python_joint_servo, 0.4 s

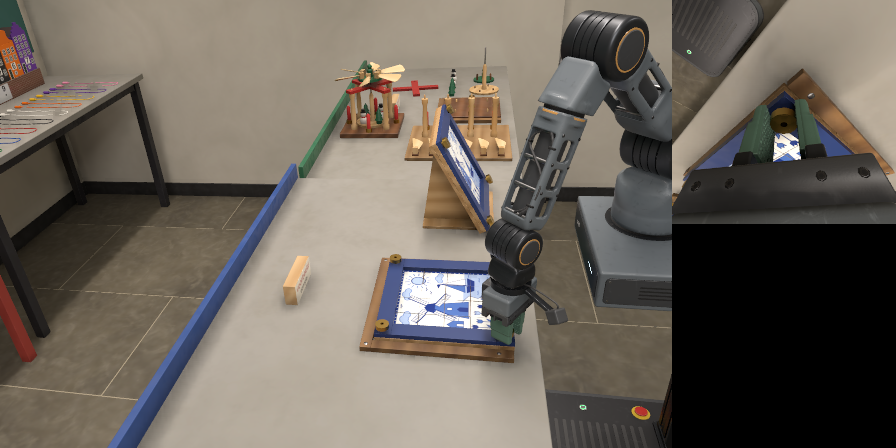R joints -43 37 120 0 23 77, 339 264 45, 0 0 -100, 55 84 0, 25. Torso joints 577. Base. Camera 406 1129 775, 23 -84 -50, -97 -21 -9
arm.servo_j([-0.759, 0.649, 2.087, -0.005, 0.405, 1.342])
arm.gripper.move(0.025)
torso.move(0.577)
base.move(0.000, 0.000, 0.000)

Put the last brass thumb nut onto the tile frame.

arm.servo_j([-0.762, 0.646, 2.095, -0.016, 0.389, 2.277])
arm.gripper.move(0.000)
